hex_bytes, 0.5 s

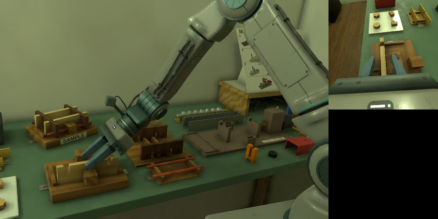R -166 433 712, -71 62 -34, -43 1 90, 42. Base. Camera 1377, 3 36 93, 100 -8 0

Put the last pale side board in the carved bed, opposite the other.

77EAAE46281181A7E89E7800800800
